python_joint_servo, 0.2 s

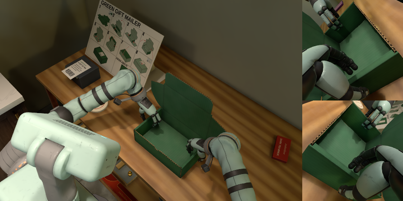R joints 60 39 -44 93 102 -82 -2, 515 -53 888, 0 0 -100, 21 98 0, 37, tips 12 20 104, 18 68 105, 4 70 105. L joints 46 40 -18 91 113 -106 -14, 521 181 887, 1 0 -100, -14 99 0, 36, tips 12 -15 104, 17 -63 106, 4 -63 105. Torso joints 223. Base. Camera -9 -312 1865, 48 44 -76, 66 -75 -1
right.servo_j([1.049, 0.676, -0.760, 1.628, 1.772, -1.425, -0.032])
right.gripper.move(0.037)
right.move_thumb(0.012, 0.020, 0.104)
right.move_index(0.018, 0.068, 0.105)
right.move_middle(0.004, 0.070, 0.105)
left.servo_j([0.805, 0.696, -0.315, 1.581, 1.964, -1.852, -0.238])
left.gripper.move(0.036)
left.move_thumb(0.012, -0.015, 0.104)
left.move_index(0.017, -0.063, 0.106)
left.move_middle(0.004, -0.063, 0.105)
torso.move(0.223)
base.move(0.000, 0.000, 0.000)

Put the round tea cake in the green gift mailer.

right.servo_j([1.115, 0.702, -0.753, 1.644, 1.845, -1.474, 0.028])
right.gripper.move(0.040)
right.move_thumb(0.012, 0.015, 0.104)
right.move_index(0.018, 0.066, 0.105)
right.move_middle(0.004, 0.068, 0.105)
left.servo_j([0.869, 0.738, -0.323, 1.598, 2.046, -1.894, -0.159])
left.move_thumb(0.013, -0.014, 0.104)
left.move_index(0.017, -0.063, 0.105)
torso.move(0.224)
